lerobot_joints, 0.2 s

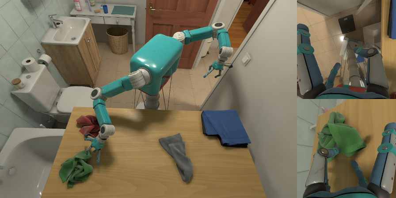R joints -51 34 50 117 16 -87 -103, -23 -759 889, -24 -68 -70, 22 66 -72, 40, tips 0 -27 123, 96 0 108, 0 26 123, -92 0 112. L joints 94 64 -73 112 -75 90 39, 416 210 1061, 0 0 -100, 87 -49 0, 50, tips 0 32 123, 96 0 108, 0 -32 123, -96 0 108. Torso joints 449. Base. Camera 393 -787 1881, -28 50 -82, 84 54 4
{"right_j1.pos": -50.6, "right_j2.pos": 34.4, "right_j3.pos": 50.3, "right_j4.pos": 117.4, "right_j5.pos": 16.2, "right_j6.pos": -86.5, "right_j7.pos": -102.6, "right_grip.pos": 31, "right_thumb_x.pos": 0.0, "right_thumb_y.pos": -26.5, "right_thumb_z.pos": 123.4, "right_index_x.pos": 96.5, "right_index_y.pos": 0.0, "right_index_z.pos": 108.2, "right_middle_x.pos": 0.0, "right_middle_y.pos": 26.4, "right_middle_z.pos": 122.9, "right_ring_x.pos": -92.1, "right_ring_y.pos": 0.0, "right_ring_z.pos": 112.2, "left_j1.pos": 93.6, "left_j2.pos": 63.5, "left_j3.pos": -73.4, "left_j4.pos": 111.7, "left_j5.pos": -75.2, "left_j6.pos": 90.4, "left_j7.pos": 38.7, "left_grip.pos": 40, "left_thumb_x.pos": 0.0, "left_thumb_y.pos": 31.7, "left_thumb_z.pos": 123.3, "left_index_x.pos": 95.9, "left_index_y.pos": 0.0, "left_index_z.pos": 108.3, "left_middle_x.pos": 0.0, "left_middle_y.pos": -31.8, "left_middle_z.pos": 123.1, "left_ring_x.pos": -96.0, "left_ring_y.pos": 0.0, "left_ring_z.pos": 108.4, "t1.pos": 449.4, "forward.pos": 0.0, "left.pos": 0.0, "turn_left.pos": 0.0}

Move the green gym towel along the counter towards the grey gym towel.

{"right_j1.pos": -50.2, "right_j2.pos": 34.7, "right_j3.pos": 50.0, "right_j4.pos": 116.2, "right_j5.pos": 16.1, "right_j6.pos": -85.7, "right_j7.pos": -102.8, "right_grip.pos": 32, "right_thumb_x.pos": 0.0, "right_thumb_y.pos": -26.7, "right_thumb_z.pos": 123.4, "right_index_x.pos": 97.1, "right_index_y.pos": 0.0, "right_index_z.pos": 108.5, "right_middle_x.pos": 0.0, "right_middle_y.pos": 27.0, "right_middle_z.pos": 123.1, "right_ring_x.pos": -96.0, "right_ring_y.pos": 0.0, "right_ring_z.pos": 108.2, "left_j1.pos": 93.6, "left_j2.pos": 63.5, "left_j3.pos": -73.4, "left_j4.pos": 111.7, "left_j5.pos": -75.2, "left_j6.pos": 90.4, "left_j7.pos": 38.7, "left_grip.pos": 40, "left_thumb_x.pos": 0.0, "left_thumb_y.pos": 31.8, "left_thumb_z.pos": 123.5, "left_index_x.pos": 96.1, "left_index_y.pos": 0.0, "left_index_z.pos": 108.6, "left_middle_x.pos": 0.0, "left_middle_y.pos": -32.2, "left_middle_z.pos": 123.0, "left_ring_x.pos": -96.0, "left_ring_y.pos": 0.0, "left_ring_z.pos": 108.3, "t1.pos": 449.4, "forward.pos": 0.0, "left.pos": 0.0, "turn_left.pos": 0.0}
